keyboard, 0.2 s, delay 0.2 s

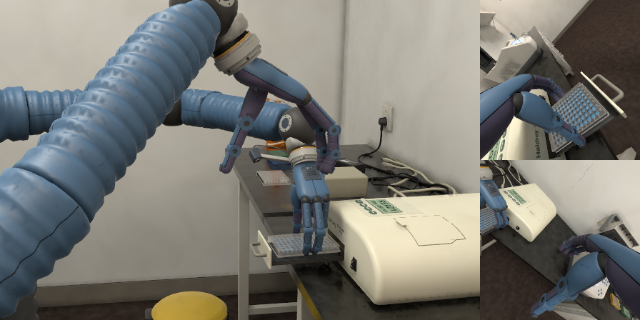R 49 191 774, 0 100 0, 99 0 14, 116, tips 15 -27 139, 23 111 142, 6 111 142, -11 111 137. L 129 419 1066, 0 100 -1, -19 1 98, 81, tips 15 15 143, 24 -81 142, 7 -81 142, -9 -34 61. Camera 473, 0 23 97, 100 0 0

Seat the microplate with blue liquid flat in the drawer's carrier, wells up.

L> f3 x15
